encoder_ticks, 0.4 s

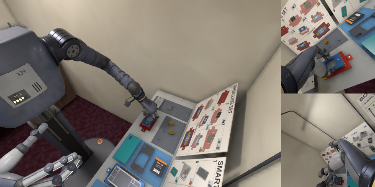R joints 20 41 -18 141 -126 43 -78, 431 -47 470, 3 100 0, 100 -3 -9, 96, tips 15 -12 123, 21 106 124, 4 106 125, -13 107 122, -28 104 102. L joints -21 43 0 114 25 -53 25, 409 370 45, 0 0 -100, -100 -7 0, 36, tips 14 -21 124, 24 -70 126, 6 -73 125, -10 -42 56, -22 -42 51. Torso joints 807. Camera 669 -42 739, -43 57 -70, 82 56 -5
2280,2513,1844,3649,613,2539,1156,96,15,-12,123,21,106,124,4,106,125,-13,107,122,-28,104,102,1812,2536,2049,3340,2332,1449,2335,36,14,-21,124,24,-70,126,6,-73,125,-10,-42,56,-22,-42,51,807

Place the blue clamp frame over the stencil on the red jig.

2280,2513,1844,3649,613,2539,1156,96,15,-12,123,21,106,124,4,106,125,-13,107,122,-28,104,102,1810,2535,2049,3337,2331,1454,2334,17,16,-34,121,23,-64,124,6,-67,123,-10,-42,56,-21,-41,51,807
